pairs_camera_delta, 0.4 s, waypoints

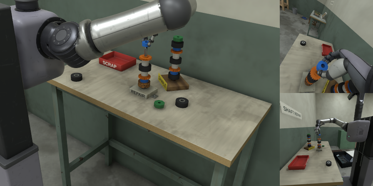R 27 -197 1130, -36 87 33, -38 -46 80, 26, tips 13 18 104, 20 57 106, 5 58 105, -9 35 47. Base. Camera 1396, 4 -87 -48

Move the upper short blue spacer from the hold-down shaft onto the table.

position x=-8 y=-1 z=-35 rotation rx=+0.1 ry=+0.2 rz=-0.3 grip=-14 thumb thumb_x=+1 thumb_y=+12 thumb_z=-3 index index_x=-1 index_y=-6 index_z=-2 middle middle_x=+0 middle_y=-5 middle_z=-2 ring ring_x=+0 ring_y=+0 ring_z=+0 | base forward=+0 left=+0 turn_left=+0.0
